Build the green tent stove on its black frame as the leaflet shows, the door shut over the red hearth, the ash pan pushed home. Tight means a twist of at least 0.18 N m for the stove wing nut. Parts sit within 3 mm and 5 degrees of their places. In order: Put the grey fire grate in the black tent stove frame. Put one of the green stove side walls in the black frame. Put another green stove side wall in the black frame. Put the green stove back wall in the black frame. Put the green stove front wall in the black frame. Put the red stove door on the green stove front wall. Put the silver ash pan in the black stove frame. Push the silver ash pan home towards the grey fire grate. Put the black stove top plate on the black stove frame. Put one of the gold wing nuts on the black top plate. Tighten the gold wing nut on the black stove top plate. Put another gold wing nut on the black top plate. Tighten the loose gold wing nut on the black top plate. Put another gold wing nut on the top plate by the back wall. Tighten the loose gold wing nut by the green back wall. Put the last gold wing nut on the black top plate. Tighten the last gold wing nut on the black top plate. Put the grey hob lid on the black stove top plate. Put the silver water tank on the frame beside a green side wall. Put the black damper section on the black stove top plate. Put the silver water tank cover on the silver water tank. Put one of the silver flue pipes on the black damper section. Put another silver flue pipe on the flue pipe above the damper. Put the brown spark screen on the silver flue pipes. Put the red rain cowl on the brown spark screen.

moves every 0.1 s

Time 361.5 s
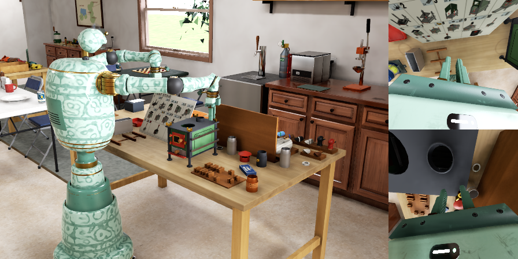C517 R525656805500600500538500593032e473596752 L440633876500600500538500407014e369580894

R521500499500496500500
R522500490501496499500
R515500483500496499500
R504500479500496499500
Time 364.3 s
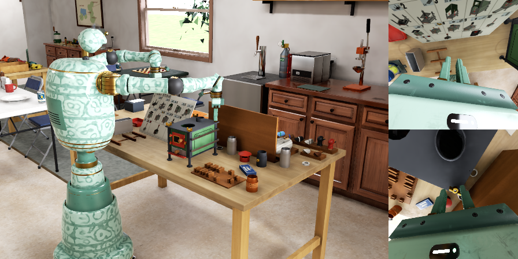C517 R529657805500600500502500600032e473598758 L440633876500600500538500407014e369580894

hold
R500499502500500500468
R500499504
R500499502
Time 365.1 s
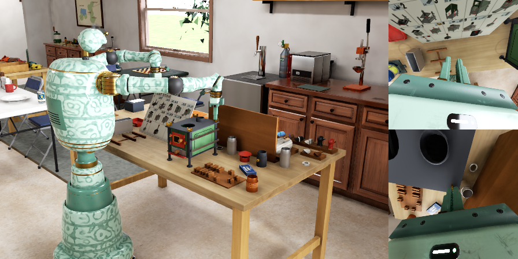C517 R529656807500600500534500594003e473598759 L440633876500600500538500407014e369580894

R500500500500542500500e499494499
R500500499500540500500
R500500499500534500500
R499500499500525500500
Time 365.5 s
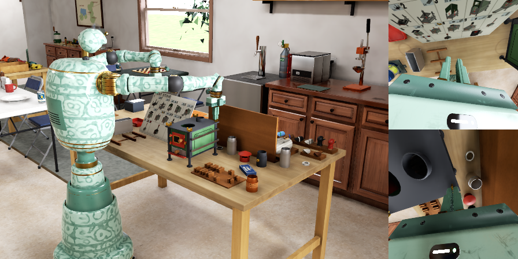C517 R529656807500600500577500564003e473596760 L440633876500600500538500407014e369580894

R499500499500517500500
R499500499500510500500
hold
hold
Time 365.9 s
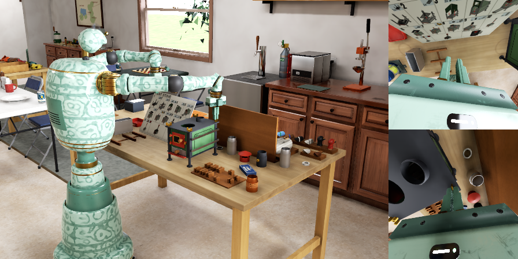C517 R529656807500600501584500555003e473595759 L440633876500600500538500407014e369580894

R499500499500501500511 L494502506500500500524
R499498499 L488504513
R499493499 L478508524
R499485500 L470511534500501500500
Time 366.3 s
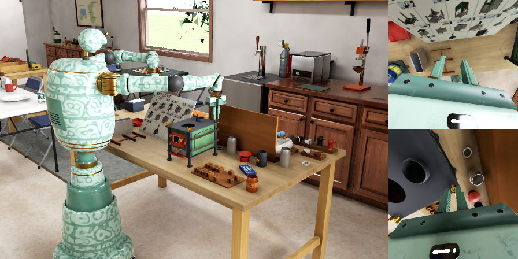C517 R529655806500600501584500554014e473595759 L434636883500600500538500407038e364581900

R499475501 L464514542
R499467500 L461515545500501500500
R499463500 L459515546500501501500
R499462499 L459515547500502501500
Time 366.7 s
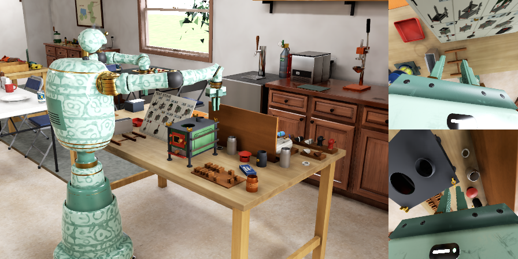C517 R529641806500600501584499554014e473590759 L418642903500600500536500407038e347584912

R499470500 L460515546
R500479500 L460516547500501500500
R500489500 L460516547500501500500
L460515547
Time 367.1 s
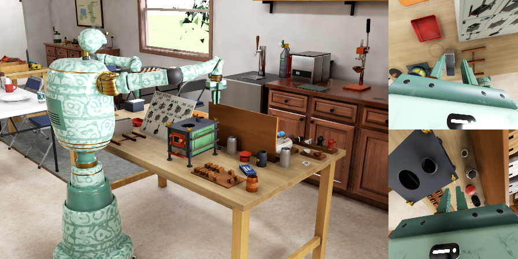C517 R529633806500600500584500554014e473586760 L401649924501600500534500406038e330587920

L460515547500501501500
L460516547
L460516547501501500500
L460515547501501500500
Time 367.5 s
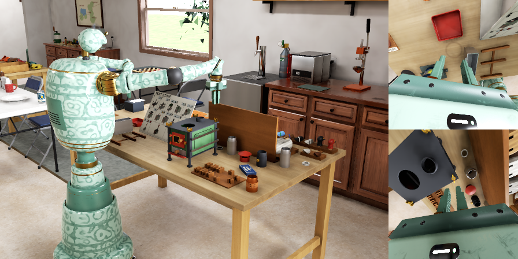C517 R529633806500600500584500554014e473586760 L385656944500600500533500406038e317590922

L459515548
L459515548500501500500
L459515547501502500500
L460515546
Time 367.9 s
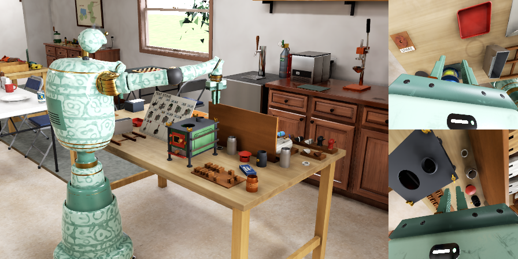C517 R529633806500600500584500554014e473586760 L368663965501600500531500405038e310594922

L458516545501501501500
L457517543
L453518538501501501500
L449520531
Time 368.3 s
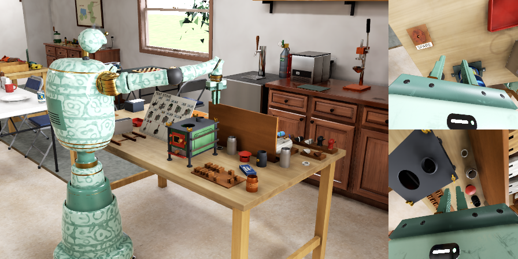C517 R529633807500600500584500554014e473586760 L349671982500600500530500404038e310599922

L446521524501501500500
L443522518500502500500
L442522508
L441523500
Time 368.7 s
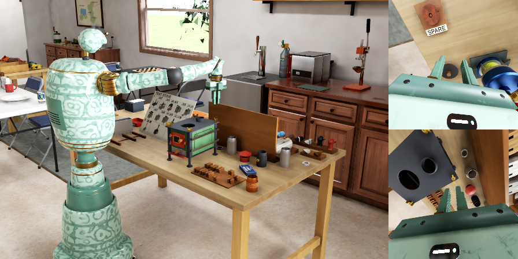C517 R529633807500600500584500554014e473586760 L325681988500600499528499404038e306606922

L441523492501501500500
L444522486
L449520482500501500500
L456517482
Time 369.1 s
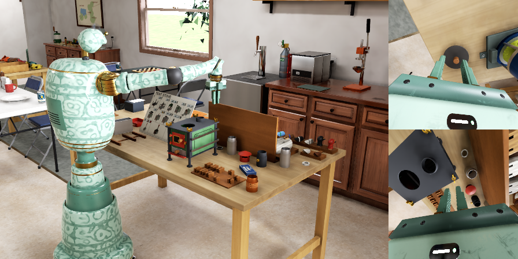C517 R529633806500600500584500554014e473586760 L302690983500600500526500404038e288607918

L467513486500501500500
L478508491
L489504495
hold
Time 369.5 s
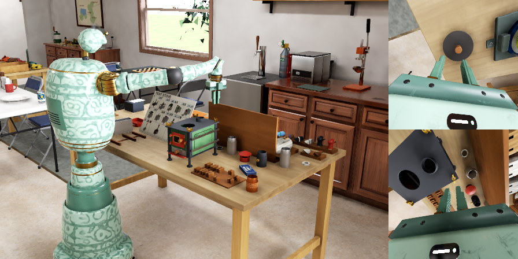C517 R529633806500600500584500554014e473586760 L294693980500600500526500403038e280607915

hold
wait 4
L504502498
L508507497
L511514497
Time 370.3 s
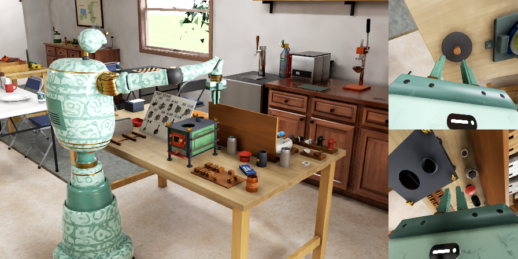C517 R529633806500600500584500554014e473586760 L296695979500600500526500403038e280608915

L512519497
L508521498
L502521499
L500517500
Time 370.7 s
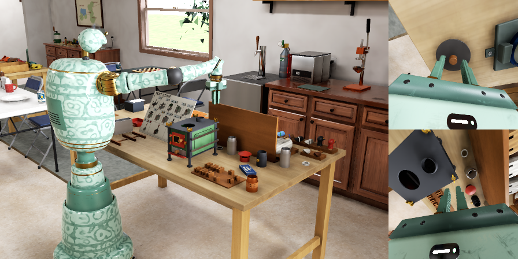C517 R529633806500600500584500554014e473586760 L299703978500600500526500403038e285613916

L500512500
L500507500
hold
hold
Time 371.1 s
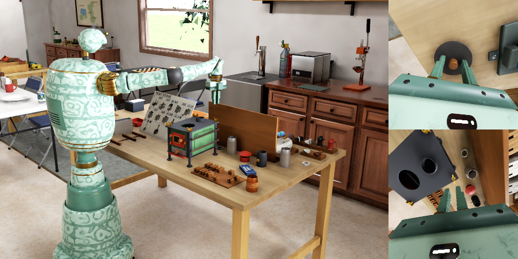C517 R529633806500600500584500554014e473586760 L299707978500600500526500403038e288616916

hold
L499499500500500500462
hold
hold
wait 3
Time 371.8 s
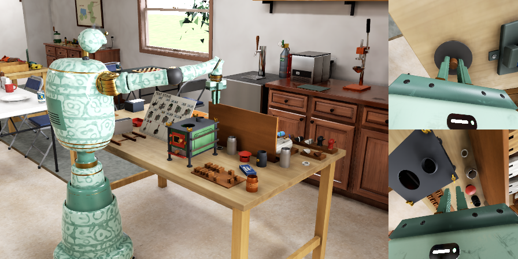C517 R529633806500600500584500554014e473586760 L299707978500600500526500403019e288616916

L500495499
L500488499
L504478501
L512470504500502500500
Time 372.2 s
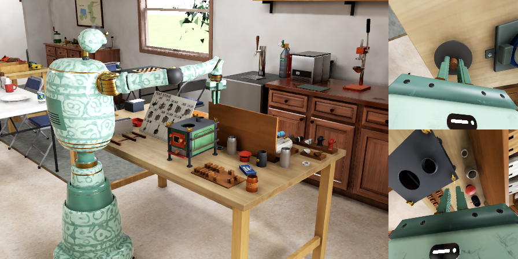C517 R529633807500600500584500554014e473586760 L300701979500600500525500403019e285613916

L522464509500504500500
L534461513500506500500
L543461515500507500500
L547461514500508500500
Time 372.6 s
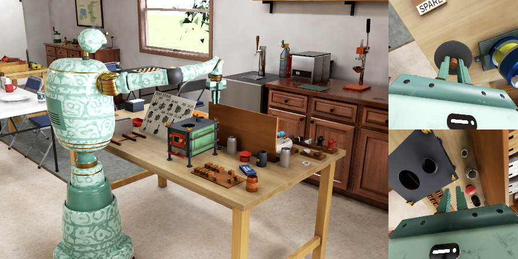C517 R529633807500600500584500554014e473586760 L315685984500600500516500401019e290607919

L548462510500508500500
L550462506500508500500
L552464500500508500500
L554469492500508500500
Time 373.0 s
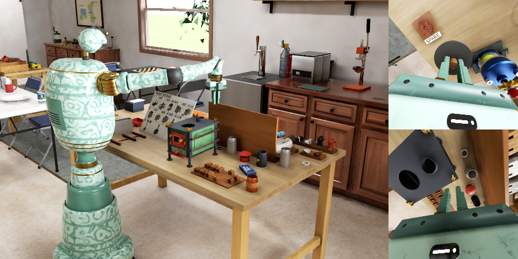C517 R529633807500600500584500554014e473586760 L337670985499600500505500400019e303601922

L554474483500508499500
L553479475500508499500
L550484467500508499500e506486501
L547490460500508500500
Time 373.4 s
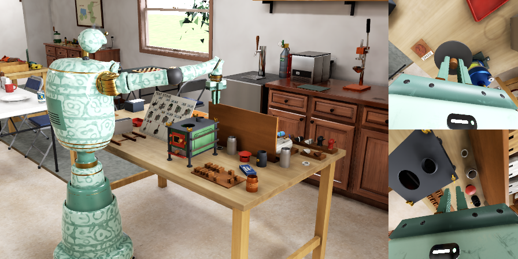C517 R529633807500600500584500554014e473586760 L358663974500600500493500400019e308596922

L542494454500508500500
L538497449499508499500
L530498445499508499500
L522499442499508499500
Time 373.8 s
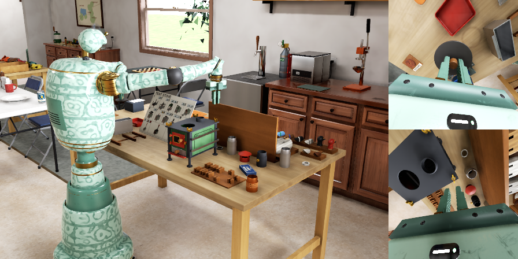C517 R529633807500600500584500554014e473586760 L373662952500600501481501402019e308593922

L513499440499507500500
L504499438499507500500
L495499436499508500500
L485498438499508500500
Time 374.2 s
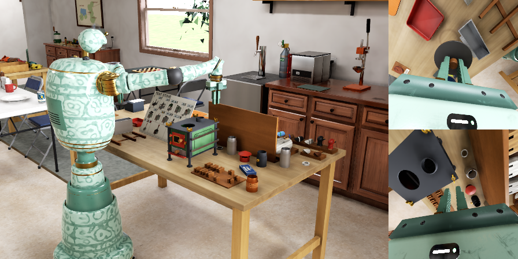C517 R529633806500600500584500554014e473586760 L374662926500600501469501405019e303593922

L479498444499507500500
L477499449499507500500
L479499460498506500500
L484499471498504500500
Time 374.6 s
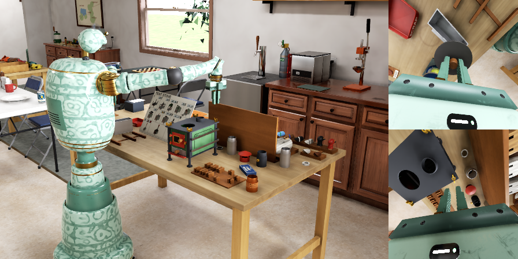C517 R529633806500600500584500554014e473586760 L365662907500600500461500408019e295594921

L491499484499502500500
L496499493
hold
hold
hold
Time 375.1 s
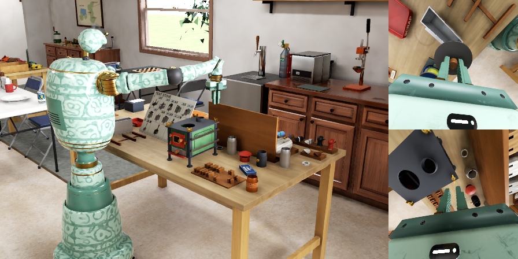C517 R529633807500600500584500554014e473586760 L363662905500600500460500408019e293594920

B500498500
B501493500
B502486500
B503479500
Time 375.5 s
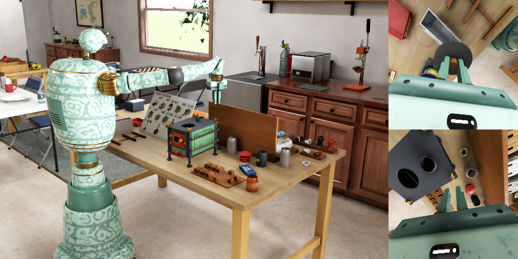C517 R531633805500600500584499554014e475586758 L365662903500600500460500408019e295594918

B504471501
B504464501
B505458501
B506453500
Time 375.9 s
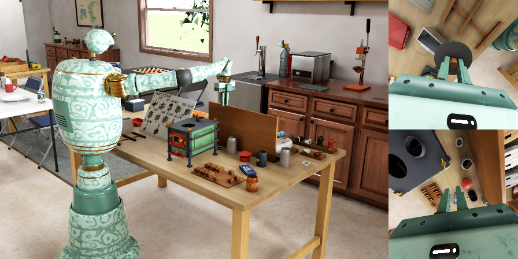C517 R542633796500600500584500554014e486586750 L376662894500600500460500408019e306594909

B507448500
B507443501
B508439501
B508438501
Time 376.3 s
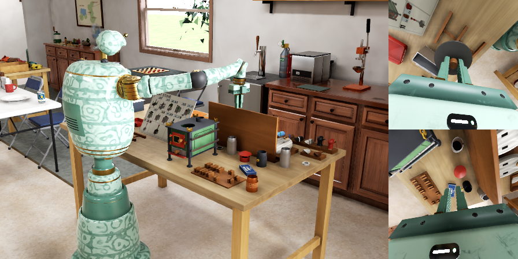C517 R561633782500600500584500555014e505586735 L395662879500600500460500408019e325594895

B508435501
B508436501
B508436500
B508437500
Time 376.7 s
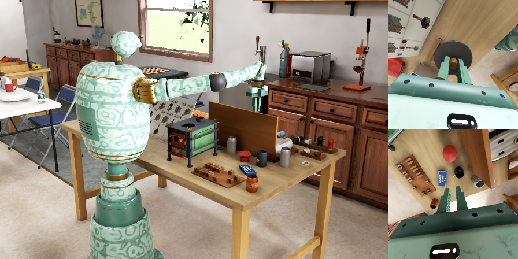C517 R583633765500600500584500555014e527586718 L416662862500600500460500408019e346594877

B508438501
B507441501
B507445501
B506450501
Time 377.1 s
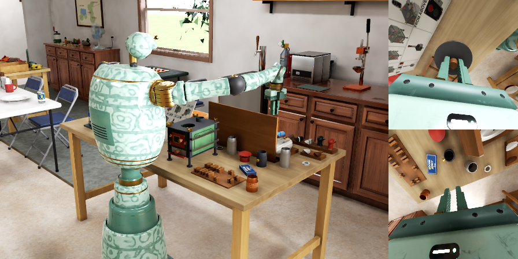C517 R603634749500600501584500555014e547586703 L436662846500600500460500408019e366594861

B506455501
B505461500
B504467500
B503474500
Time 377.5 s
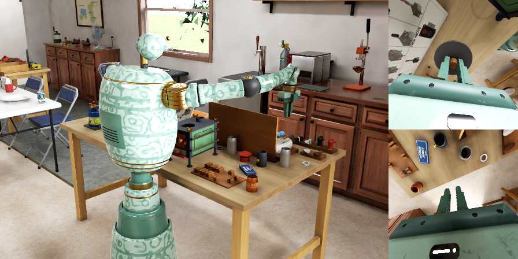C517 R617634739500600501583500555014e560586692 L450662835500600500461500408019e379594851

B502482500
B501489500
hold
hold
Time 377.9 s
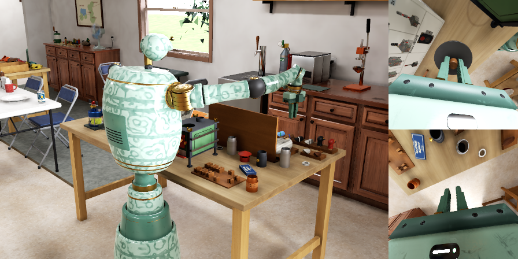C517 R621634735500600501583500555014e565586689 L454662832500600500461500408019e383594847

hold
hold
hold
L504494494500501500500
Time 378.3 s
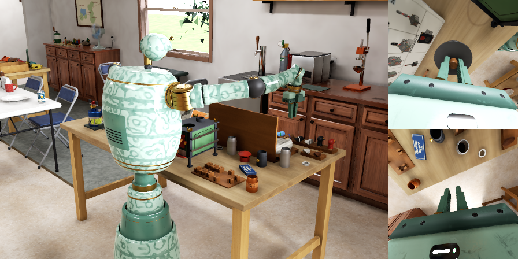C517 R620633736500600500583500555014e564586689 L453662832500600500461500408019e383594847

L509489488500503500500
L516481480500505500500
L524476472500507500500
L530475464500508500500
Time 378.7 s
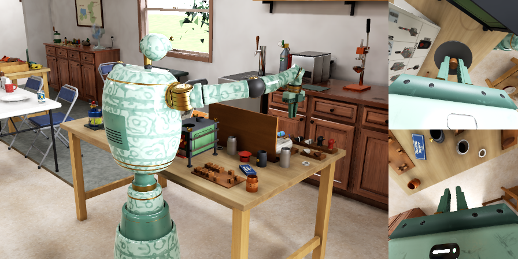C517 R620633736500600500583500555014e564586689 L460656824500600500455500411019e392591849

L535476458500509500500
L537483454500510500500
L537491455500510499500
L535498458500509499500
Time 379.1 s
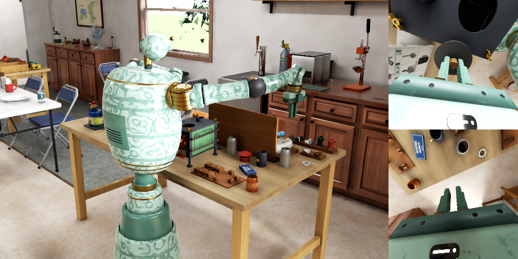C517 R620633736500600500583500555014e564586689 L475649806499600500443500418019e416587848

L531502462500507499500
L522504472500505500500
L514503482499504500500
L507501492499502499500
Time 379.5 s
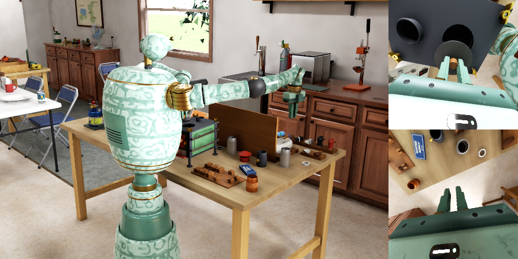C517 R620633736500600500583500555014e564586689 L485650793499600500436500423019e432588843

hold
hold
hold
hold
hold
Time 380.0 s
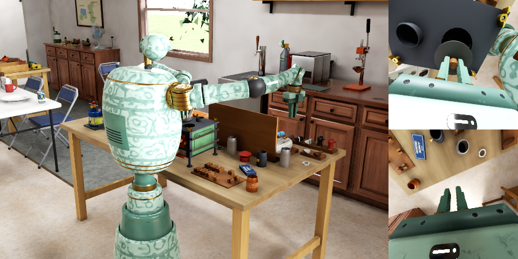C517 R620633736500600500583500555014e564586689 L486651792500600500435500424019e433589843

hold
L505502495501500501500
L510506490
L512508487
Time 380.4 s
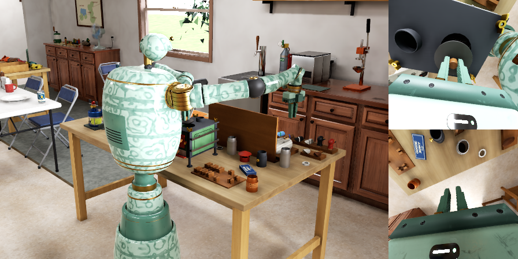C517 R620633736500600500583500555014e564586689 L488653790499600501435500424019e436589841

L511507489501500500500
L506506493
L502506497
L500507499
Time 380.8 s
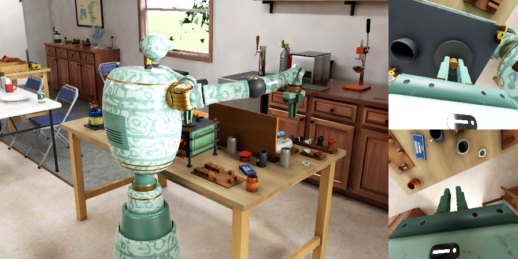C517 R620633736500600500583500555014e564586689 L491656787499600502436500424019e441591839

L499506500
hold
hold
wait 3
L500500500500500500511
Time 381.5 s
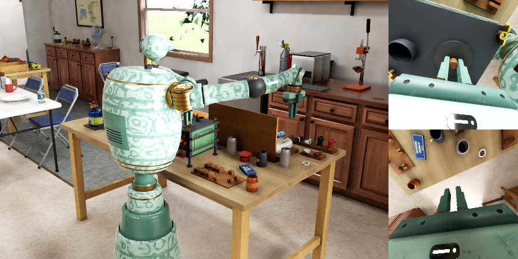C517 R620633736500600500583500555014e564586689 L491658787499600501435501424019e441593839

hold
hold
L499500499
L499496499
L499487499
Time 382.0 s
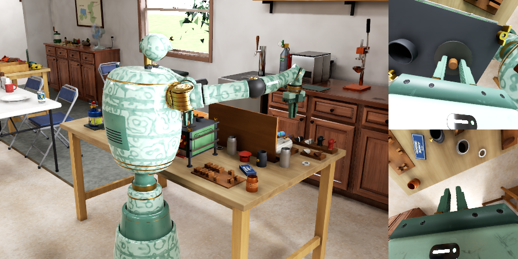C517 R620633736500600500583500555014e564586689 L491657787499600501435500424030e441592839

L499480501500499500500
L498477503500497500500
L492483510500490500500
L483494520500479500500
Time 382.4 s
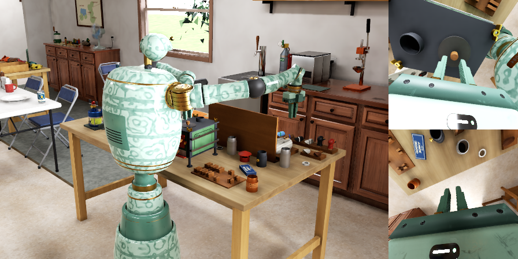C517 R620633735500600500583500555014e564586689 L489649789499600501441501419030e438588840

L475504531500469500500
L467510540500460500500
L464512545500455500500
L463511546500453500500
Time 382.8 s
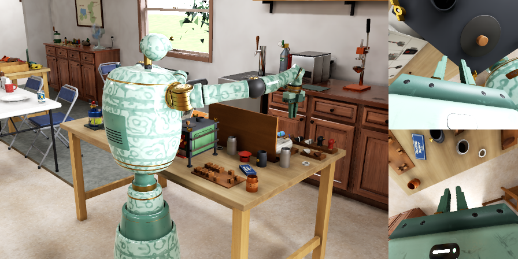C517 R620633736500600500583500555014e564586689 L477652805499600501491501400030e419592848

L463511547500453500500
L463511547500453500500
L463512546500453500500
L464511546500454500500
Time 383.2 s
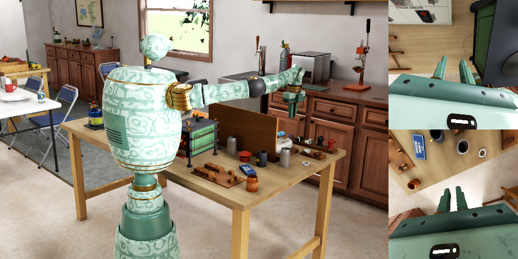C517 R620633736500600500583500555014e564586689 L462657825500600499557499418030e393598849

L463511547500454501500
L463511547501454501500
L463512547501453500500
L463511546501453500500
